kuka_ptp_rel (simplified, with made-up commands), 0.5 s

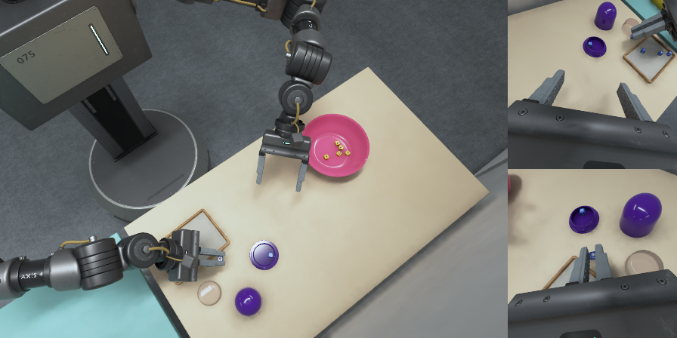R joints 76 24 -85 92 -39 -20 -89, 644 5 58, 46 60 -66, 78 -62 -1, 11. L joints 57 53 -48 110 -58 -11 -98, 594 228 108, 51 -59 -63, -76 -65 0, 86. Torso joints 645. Base. Camera 764 10 957, -26 21 -94, 62 79 1

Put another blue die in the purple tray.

R: PTP_REL {A1 0.63, A2 -15.18, A3 -0.95, A4 -20.34, A5 1.89, A6 0.61, A7 -1.23}
R: GRIP(0.0)
L: PTP_REL {A1 0.07, A2 -0.08, A3 -0.03, A4 0.04, A5 -0.07, A6 -0.09, A7 0.08}
